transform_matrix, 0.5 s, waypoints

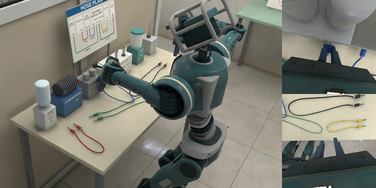R 321 -401 1028, 6 1 -100, 21 -98 0, 31. L 589 -36 850, 34 1 -94, 0 -100 -1, 14. Base. Camera -397 1269 1977, 40 -72 -57, -84 -53 8
right matrix: 0.976 0.207 0.062 0.321 0.207 -0.978 0.011 -0.401 0.063 0.002 -0.998 1.028; gripper: 0.031
left matrix: 0.942 0.001 0.335 0.589 -0.002 -1.000 0.009 -0.036 0.335 -0.010 -0.942 0.850; gripper: 0.014
base: 0.000 0.000 0.000

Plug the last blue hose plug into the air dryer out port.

right matrix: 0.976 0.207 0.060 0.322 0.207 -0.978 0.011 -0.401 0.061 0.002 -0.998 1.027
left matrix: 0.937 -0.002 0.349 0.609 -0.004 -1.000 0.005 -0.036 0.349 -0.006 -0.937 0.850; gripper: 0.000
